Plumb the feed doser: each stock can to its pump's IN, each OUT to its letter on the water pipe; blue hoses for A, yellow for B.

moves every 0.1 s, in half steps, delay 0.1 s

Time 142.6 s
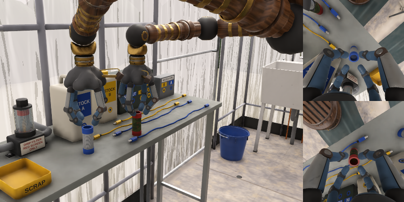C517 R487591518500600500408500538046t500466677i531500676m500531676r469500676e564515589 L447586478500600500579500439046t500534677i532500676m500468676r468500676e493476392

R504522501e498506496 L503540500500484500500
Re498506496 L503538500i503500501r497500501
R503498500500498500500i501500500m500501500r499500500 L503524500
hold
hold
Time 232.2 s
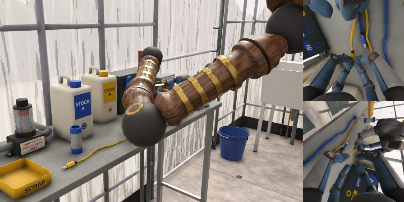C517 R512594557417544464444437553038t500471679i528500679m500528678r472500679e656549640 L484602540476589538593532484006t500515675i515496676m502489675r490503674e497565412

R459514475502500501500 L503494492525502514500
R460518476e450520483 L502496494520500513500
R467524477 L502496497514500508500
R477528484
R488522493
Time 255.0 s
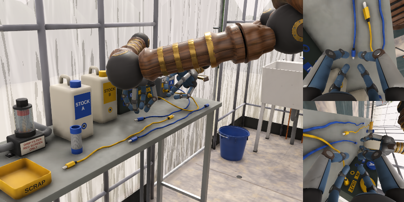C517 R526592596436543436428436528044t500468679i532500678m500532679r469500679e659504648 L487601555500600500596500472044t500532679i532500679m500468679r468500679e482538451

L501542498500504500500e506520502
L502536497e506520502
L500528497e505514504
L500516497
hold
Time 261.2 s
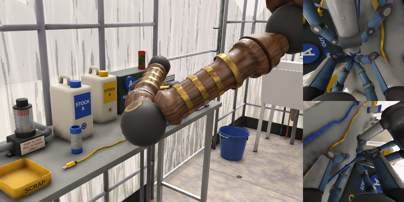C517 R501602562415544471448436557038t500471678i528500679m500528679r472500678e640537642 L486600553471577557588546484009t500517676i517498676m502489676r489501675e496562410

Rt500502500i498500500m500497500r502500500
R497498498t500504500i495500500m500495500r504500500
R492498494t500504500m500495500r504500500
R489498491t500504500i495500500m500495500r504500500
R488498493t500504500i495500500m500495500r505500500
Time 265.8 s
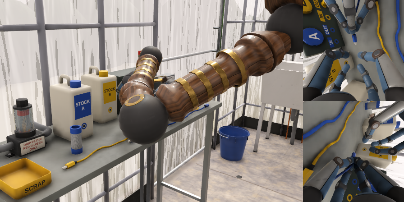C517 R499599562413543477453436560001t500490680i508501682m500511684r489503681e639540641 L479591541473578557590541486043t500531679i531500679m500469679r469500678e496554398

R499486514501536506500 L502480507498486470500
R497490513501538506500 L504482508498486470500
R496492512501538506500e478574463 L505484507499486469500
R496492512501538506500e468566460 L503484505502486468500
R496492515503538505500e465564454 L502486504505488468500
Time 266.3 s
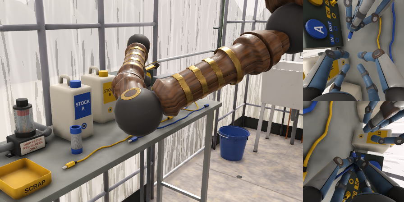C517 R498595567408539506477435572001t500490680i508502682m500511684r489503681e638556634 L479586541489584553599514498043t500531679i531500679m500469679r469500678e493553404

R496492515503538505500e460560451 L500486503506488469500
R499496514503540505500e458558449 L500488503506488469500
R502500514503540505500e457556448 L500490503509490469500
R511508511505538507500e461554446 L499490502511490470500
R518518509505538507500e466552446 L500490500512490469500
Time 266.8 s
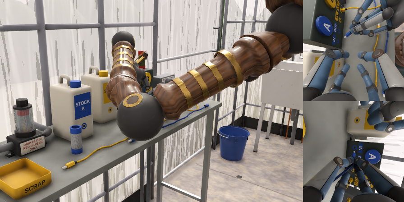C517 R498593573415535538505433574001t500490680i508502682m500511684r489503681e629571622 L480583543508582557598484509043t500531679i531500679m500469679r469500678e495557405

R518526509503534505500e469546445 L502490501513492470500
R511532511505530504500e474538452 L502492501517492472500
R498528516503522502500e477524464 L500494500518492474500
R484522520502512501500e482510481 L500496500518494474500
R488512516502506501500e489502491 L502498501517496478500
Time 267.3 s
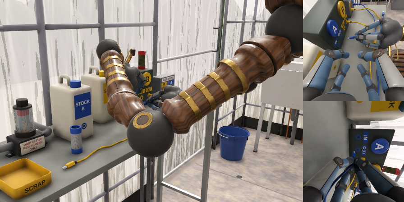C517 R500600577427531562528431567001t500490679i508502682m500511684r489503681e622582610 L480580543524568569589456513043t500531679i531500679m500469679r469500678e501567404

L503496500516496482500
L503496500513498487500
R503498500 L503496500510498490500
hold
hold
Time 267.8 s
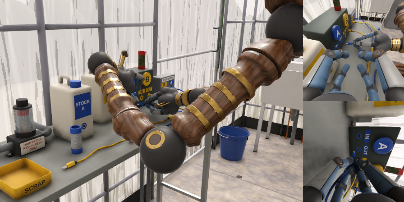C517 R499602579429530564530431566001t500490679i508502682m500511684r489503681e621582609 L480579543532554578580441508043t500531679i531500679m500469679r469500678e508576404

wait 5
L504498501
L506498502
hold
hold
L503498500
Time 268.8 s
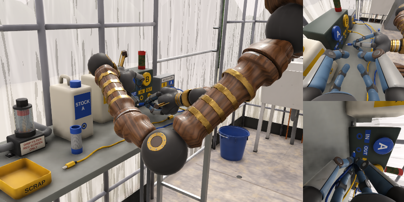C517 R498602579429530564530431566001t500490679i508502682m500511684r489503681e621582609 L480579544532553579580440508043t500531679i531500679m500469679r469500678e509577404

hold
R500498497505504507500
R497496495512510514500
R496496492514512518500
R496496492514510518500
R499498494509506512500
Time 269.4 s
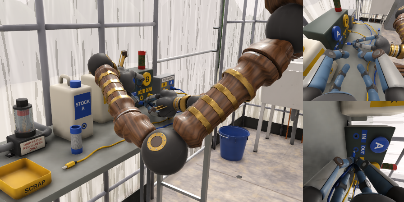C517 R497601578431518570541430558001t500490679i508502682m500511684r489503681e618584605 L480579543532553579580440508043t500531679i531500679m500469679r469500678e509577404

hold
hold
hold
hold
R495498506e490492503
R489498514
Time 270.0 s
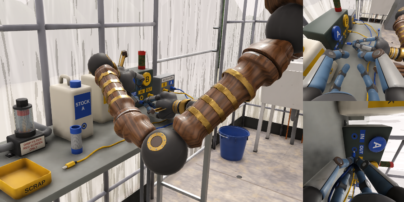C517 R497601578432514572544430556001t500490679i508502682m500511684r489503681e616585603 L480579543532553579580440508043t500531679i531500679m500469679r469500678e509577404

R486498515
R489500511
R493498509
R495498506
R495500506
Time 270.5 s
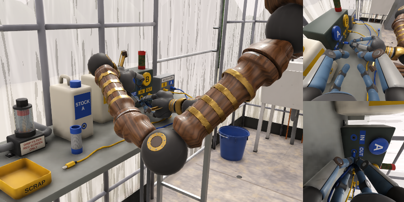C517 R493601581432514572544430556001t500490679i508502682m500511684r489503681e615583603 L480579543532553579580440508043t500531679i531500679m500469679r469500678e509577404

R495500506
R495500506
R495500506500500500500
R492502507
R488504509498500499500
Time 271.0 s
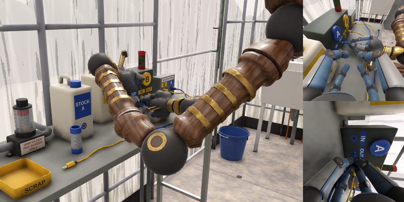C517 R491601582432514572544429556001t500490679i508502682m500511684r489504681e614583603 L480579543532553579580440508043t500531679i531500679m500469679r469500678e509577404

R487504510e487492500
R486502515
R486498515r550496452
R484498518
R481498521
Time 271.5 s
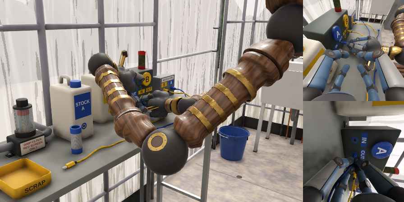C517 R489602582432516571543430557001t500490679i508502682m500511684r490504681e613582603 L480579543532553579580440508043t500531679i531500679m500469679r469500678e509577404

R481498524t500534475i449498456m500444454r547496457
R481498524502502501500t500531479i453498463m500449461r543496463
R488498516t500528482i457498468m500453466r539496468
R495498513t500524485i462498474m500458472r534496474
R501500508t500520488i468498479m500463477r529496479
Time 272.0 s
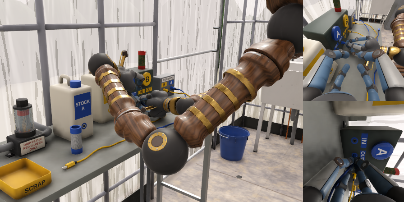C517 R488602583433516572543429556001t500491679i508503682m500512684r489504681e612582603 L480579543532553579580440508043t500531679i531500679m500469679r469500678e509577404

R509498502t500517490i472498483m500468481r525496483e503498505
R514498498i471497482m500466480r527495482e503498505
R511498499502500501500t500519489i470498481m500465479r529496481
Rt500520488i468498480m500464478r530496479
Rt500521487i467498478m500463476r531496478
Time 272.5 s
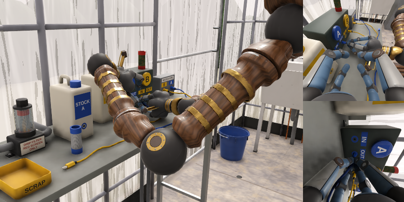C517 R490602583432515572544429556002t500490680i509502683m500512684r488504682e613583603 L479580544532553579580440508043t500531679i531500679m500469679r469500678e508577404

Ri466498477m500461475r532496477
Rt500522486i465498476m501460474r533496476
Rt500523485i464498475m501459473r534496475
hold
R504498498t500513490i477498483m501473482r522496482
R503498500t500493497i503498494m501499492r497496494
R503498500t500481500i523498499m500520498r480496499
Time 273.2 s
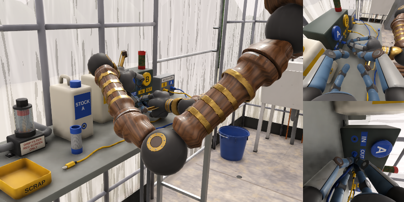C517 R490602583432515572544429555002t500490679i509501682m500511683r488503680e613583603 L480579544532553579580440508043t500531679i531500679m500469679r469500678e509577404

Rt500479501i525500498m500523497r480497499
Rt500485501i519501500m500520499r481498500
R504498498t500494500m500508499r487499500
R509488495t500499500i502500500r490499500
R520476488r492499501
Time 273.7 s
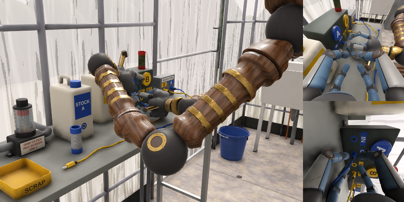C517 R490601583432515572544429555045t500468679i532500679m500532679r467500677e613582603 L480579543532553579580440508043t500531679i531500679m500469679r469500678e509577404

R526456483r495499501e501494508
R529440479r502500501e497488510
R526436483r506500501e494486508
R522444484r507500500e493490505
R515466491e493494502
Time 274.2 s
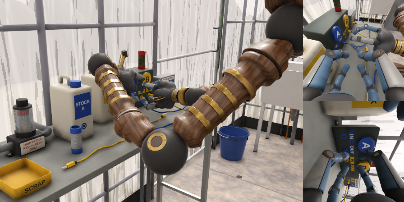C517 R496588578432515572543429556045t500468679i532500679m500532679r465500679e613580605 L480579543532553579580440508043t500531679i531500679m500469679r469500678e509577404

hold
hold
hold
hold
R513488493494498495500
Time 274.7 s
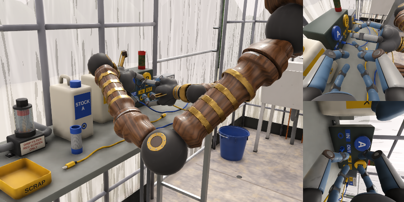C517 R497586577432515572544429555045t500468679i532500679m500532679r468500679e612580606 L480579544532553579580440508043t500531679i531500679m500469679r469500678e509577404

R525480487486496489500
R527488491481494482500
R521500499477494477500e513504505 L504496498
R517506501476494476500e509502505 L511492489498504506500
R517508501474494475500e509504502 L520488478493508512500
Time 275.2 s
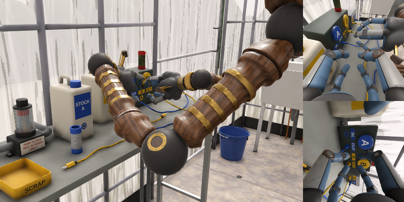C517 R502585575433536565530433568045t500468679i532500679m500532679r468500679e615581607 L480579543532553578580441508043t500531679i531500679m500469679r469500678e509577404

R518508499474494475500e507504501 L531498476488512521500
R517508498475492473500e503502500 L538514481488514529500
R515508497475492473500e498500499 L539522490489516530500e493482487
R514508495477492474500e494498498 L535524492492516529500e493484489
R512506494478492473500e488496499 L529520492495518532500
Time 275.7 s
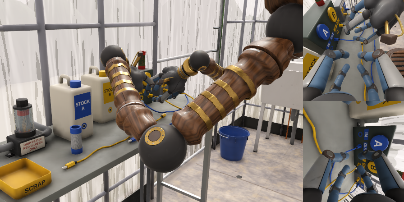C517 R506588574442565549510446584045t500468679i532500679m500532679r468500679e617581607 L488582538527567569592461502043t500531679i531500679m500469679r469500678e507572399

R512504494477492471500e484494498 L525516494498518532500
R514502495477492471500e483490499 L519510495501518531500
R515502497478490473500e482486501 L517508495502518530500
R515500497479490471500e477472513 L512506497505518529500
R514498498479492471500e476456524 L510504497508520529500
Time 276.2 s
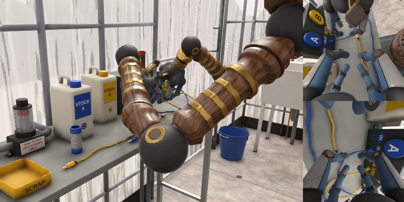C517 R510591572459587529490464593045t500468679i532500679m500532679r468500679e613579607 L493587536517573566598489486043t500531679i531500679m500469679r469500678e508571396

R513496500479492471500e475446529 L510502497511520529500
R513496503481492470500e477446530 L508500496512520527500
R513500503481492470500e476446527 L508500496513520525500
R513502503482492471500e479448524 L507500498514522524500
R513504503484492475500e483450522 L505500497516522522500
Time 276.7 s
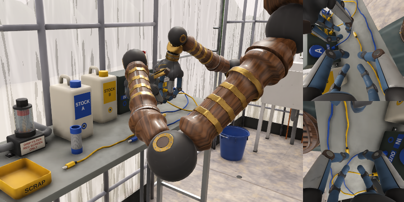C517 R514591571484598510475486596045t500468679i532500679m500532679r468500679e607566614 L494587536512569571593517468043t500531679i531500679m500469679r469500678e512573392

R510510503486492479500e487454520 L505500497517522521500
R508518503490496484500e494462518 L505500497517522521500
R506522502493498489500e496470515 L505500497520522520500
R506516502497498495500e498482509 L508502496521524519500
R504506501 L507502495520524516500
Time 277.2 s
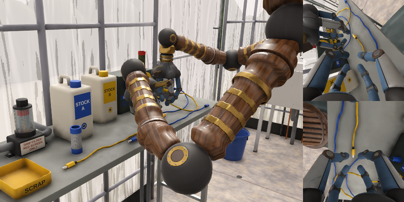C517 R516596571500600500469500595045t500468679i532500679m500532679r468500679e604555619 L495588535515559579579542454043t500531679i531500679m500469679r469500678e520578387

R503498500500500500500 L508502496520524513500
L510506497520524513500
L510508500517522511500
L509510502515518510500
L509514505512514507500
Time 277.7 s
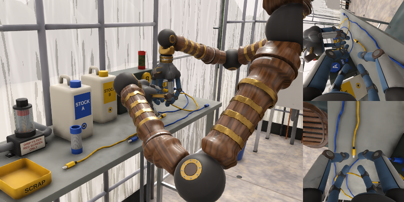C517 R516596571500600500469500595045t500468679i532500679m500532679r468500679e604554620 L497589534526547584562559448043t500531679i531500679m500469679r469500678e527584387

L509516507508510503500
L508510506503504502500
hold
hold
hold
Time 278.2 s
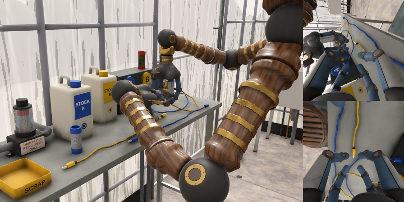C517 R516596571500600500469500595045t500468679i532500679m500532679r468500679e604554620 L499592536529543585557564448043t500531679i531500679m500469679r469500678e530588389

hold
R502520497e501492506
R502542494e504486511
R501552496e506484512
R502550497e504484511
R503542500499502502500e505496507
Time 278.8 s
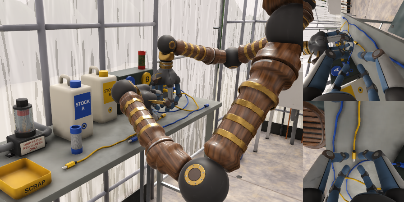C517 R516604570500600500469500595045t500468679i532500679m500532679r468500679e605552621 L499592536529543585557564448043t500531679i531500679m500469679r469500678e530588389

R503532500
R503516500
hold
hold
hold
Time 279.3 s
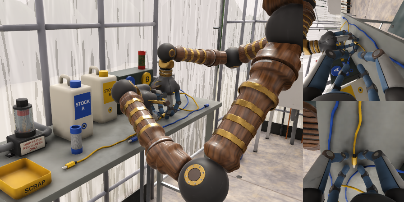C517 R516611570500600500470500595045t500468679i532500679m500532679r468500679e606552622 L499592536529543585557564448043t500531679i531500679m500469679r469500678e529588389

hold
Rt500505500i496500500m500495500r504500500 Lt500499499i498500499m500501499
Lt500494497i491500496m500509496r507500497
Rt500505500i495500500m500495500r505500500 Lt500498500i498500500m500502500r501500500
Rt500505500i495500500m500495500r505500500 Lt500497499i495500498m500505498r505500498
Rt500505500i495500500m500495500r505500500 Lt500491496i487500494m500513494r514500494
Rt500505500i495500500m500495500r505500500 Lt500501500i500500501m500500501r500500501
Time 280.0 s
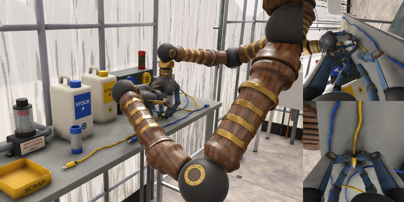C517 R516611570500600500470500595031t500476679i526500679m500526679r474500679e606552622 L499592536529543585557564448032t500527677i525500677m500475677r474500677e529588389

Rt500505500i495500500m500495500r505500500 Lt500497499i495500498m500505498r505500498
Rt500501500i499500500m500495500r505500500 Lt500506503i509500504m500491504r492500504
Rt500499500m500494500r505500500 Lt500504503i507500503m500493503r494500503
Rm500500499r505500499
Rt500508497i490500496m500492496r507501496
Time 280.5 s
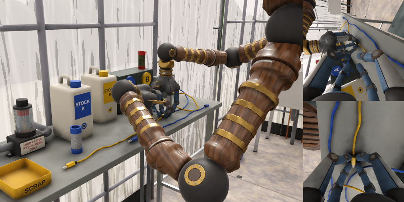C517 R516611570499600500470500595023t500478680i524500679m500520680r480499680e606552622 L499592536529543585557564448036t500528679i527500678m500473678r473500678e529588389

Rt500508497r507501496
Rm500492496r506501496
Ri493498497m499492496r507501496
Ri494498497
Rr506501497
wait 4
R503490500r506502497
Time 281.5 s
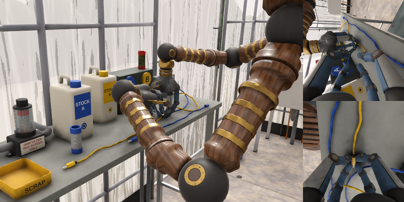C517 R516611570500600500470500595020t500480679i521501678m500520679r482499678e606552622 L499592536529543585557564448038t500529679i528500679m500472679r472500679e529588389

R504472501502500501500
R504464501505500509500
R507468501511500521500t500504498i494499497m499494497r504501498
R512478501515500527500t500505498i493499497m499493497r505501498
R512488501515500530500t500506497i492499496m499492496r506501497e535504517
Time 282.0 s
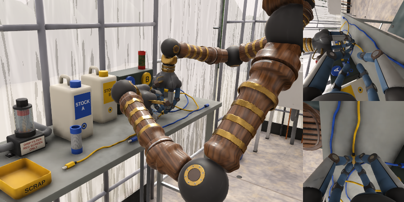C517 R516605570492600504470493595014t500483678i519501677m500516677r485500677e608551624 L498592536529543585557564448038t500529679i528500679m500472679r472500679e529588389

R510494500515500530500i492498496m498492496r507501497e533504516 L507500511
R510492500515500530500t500507496i491497495m498491495r507501496e533506513 L516506528
R512492501515500530500i490497494m498490494r508501495e534510512 L525510540500502500500
R513494500515500530500t500508496i489497494m498489494r509501495 L527512544
R511496499515500527500t500509495i488497493m498488493r509501495 L528512545e485504529
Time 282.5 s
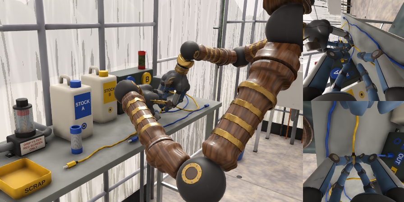C517 R518602571465592518475472593011t500484677i518502677m500515677r486500676e618552628 L501593541530543585557564448038t500529679i528500679m500472679r472500679e528589392

R508494499515500527500i487496492r509501495 L527510544
R508494499513500525500t500510494i486495492m497488493 L525514543
R510494500510500520500t500511493i485494491m497487492r510502494 L525520540
R507496501507498513500t500512493i484494490r511502494 L520524533
Ri483493490m497486491r512503493e503496502 L514524524
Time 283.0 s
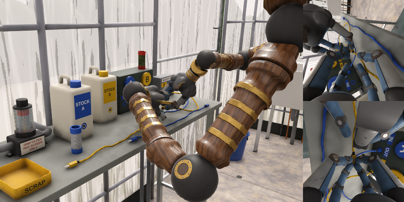C517 R519601571445578528483456588009t500484677i516503677m501513676r488499675e625556630 L508597553530543585557564447038t500529679i528500679m500472679r472500679e526591399

Rt500513493i482492489m497485491 L510520513
hold
L503500500
Rt500513492i482491488m496485491
Rt500514491i481491487m496484490r512503492
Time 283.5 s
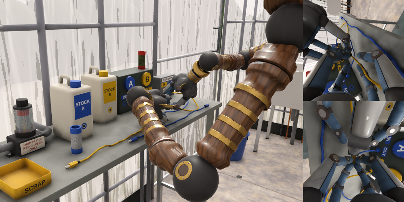C517 R519601571443577529484454588008t500485677i516503677m501513676r489499675e626556630 L510602556530543585557564448038t500529679i528500679m500472679r472500679e527593402

hold
hold
R502500501i480490487m495484490r512504493 L500500500
hold
L501498498
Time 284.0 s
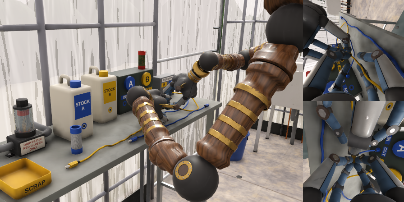C517 R519601571443577529484454588008t500485677i516503677m501513676r489499675e626556630 L509602556530543585557564448038t500529679i528500679m500472679r472500679e527593402

Ri480489487r512505493
hold
R503498500
Rt500515490i480488486 Lt500497499i499500500m500501500r501500500
Rt500516490i479487485r513505492 L505498504t500494499i496500500m500504500r504500500
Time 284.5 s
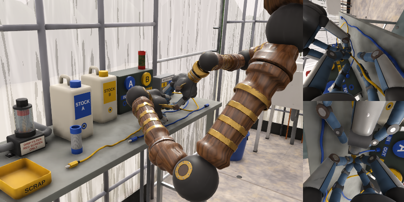C517 R519601571443577529484454588008t500485677i516503677m501513676r489499675e626556630 L509602556530543585557564448038t500529679i528500679m500472679r472500679e527593402

Rm494483489 L507498511t500495500i495500500
Ri478487485r514505492 L510498513t500496500i495500500m500505500r505500500
Ri477487484 L510500513499500502500t500496500i495500500m500505500r505500500
Rt500517489i477486483m494482488r514506491 L510500513t500495500i495500500m500505500r505500500
Ri476486483r515506491 L509498512t500496500i495500500m500505500r505500500
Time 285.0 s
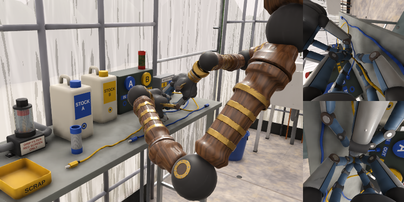C517 R519601572443577529484454588008t500485677i516503677m501513676r489499675e626556630 L510602559530544585556564447025t500522679i523500679m500477679r477500679e526593404

Rr515506490 L507498508t500495500i495500500m500505500r506500500
Lt500495500i495500500m500505500r506500500
Lt500495500i494500500m500505500r507500499
Lt500495500i494500500m500506500r507500499
Ri476485482m493482488 L504498501t500494500i494500500m500506500r503500499
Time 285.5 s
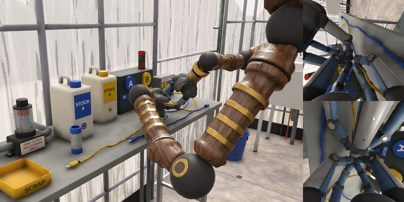C517 R519601572443577529484454588008t500485676i516503677m501513676r489499675e626556630 L511602560530544585556564447011t500515679i515500679m500484679r482500680e526593405

Lt500494499i494500499m500506499
Lt500498499i493500500m500507499
Li491500501m500508501
Ri475484482r514507491 Li490500499m501509500
Lt500494497i487499495m501513496r509502496
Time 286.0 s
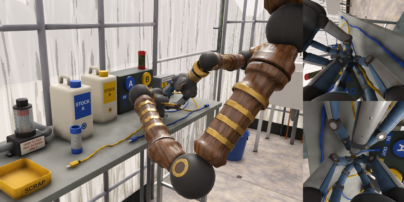C517 R519601572443577529484454588008t500485676i516503677m501513676r489499675e626556630 L511602560530544585556564447004t500513680i511501683m499489682r482498681e526593405

Lt500480488i469499478m502529478r528502482
Lt500468477i453499459m502544459r544501466
Lt500464472i447499449m502550448r548501458
Li448500451m502550450
Lm502550451r545502461e482486496
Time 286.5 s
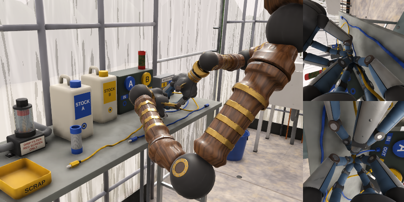C517 R519601572443577529484455588008t500485676i516503677m501513676r489499675e626556630 L511602560530544585556564447000t500509678i508500681m498491681r488498677e526593405

Rm492482488 Lt500467474r544502461e467470487
Lm502550452e461460485
Le460456486
Le459454488
Le460454489
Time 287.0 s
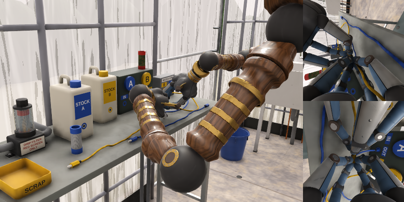C517 R519601572443577529484455588008t500486676i516503677m501513676r489499675e626556630 L511602560530544585556564447000t500509678i508500681m498491681r489499677e519586401

Le461454492
Le461454495
Le465458496
Rt501517488m491482488r514508491
hold
